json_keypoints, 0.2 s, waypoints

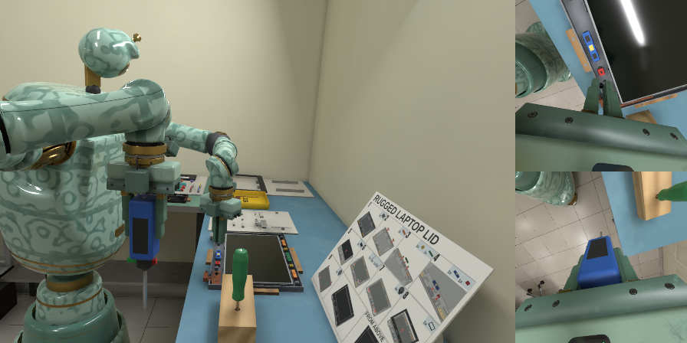R 363 -364 247, 0 0 -100, 100 1 0, 42. L 444 -10 88, 1 1 -100, 89 -46 0, 8. Base. Camera 572 -924 488, -3 98 -21, 100 5 7
{"right": {"points": [362.9, -363.3, 366.9, 332.5, -363.9, 246.8, 394.3, -363.4, 247.0]}, "left": {"points": [443.8, -11.3, 207.8, 457.0, -17.0, 87.8, 431.9, -3.9, 87.8]}, "base": [0.0, 0.0, 0.000]}

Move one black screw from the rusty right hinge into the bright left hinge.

{"right": {"points": [362.7, -363.0, 368.0, 337.3, -363.8, 247.9, 389.2, -363.3, 248.1]}, "left": {"points": [439.9, 19.4, 208.3, 451.7, 11.8, 88.3, 429.6, 28.4, 88.3]}}
